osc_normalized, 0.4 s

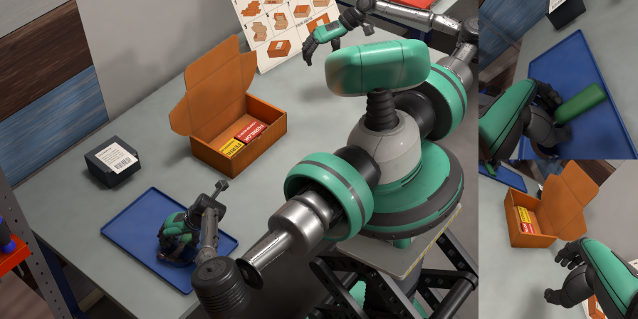R 493 -354 957, 13 16 -98, 62 76 20, 51, tips 15 14 125, 21 80 125, 4 80 126, -12 80 121, -27 82 109. L 422 335 801, 0 1 -100, -96 -28 0, 44, tips 15 -20 124, 21 -77 125, 4 -80 125, -13 -81 122, -28 -83 109. Base. Camera -451 953 2140, 51 -50 -70, -74 -67 -6

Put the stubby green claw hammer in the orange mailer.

[0.000, 0.000, 0.000, 0.000, 0.000, 0.000, -0.07, 0.000, 0.000, 0.000, 0.000, 0.000, 0.000, 0.000, 0.000, 0.000, 0.000, 0.000, 0.000, 0.000, 0.000, 0.000, 0.000, 0.000, 0.000, 0.000, 0.000, 0.000, 0.13, 0.001, -0.038, -0.002, 0.000, 0.032, -0.001, 0.000, 0.031, 0.000, 0.000, 0.030, 0.000, 0.003, 0.048, 0.001, 0.000, 0.000, 0.000]
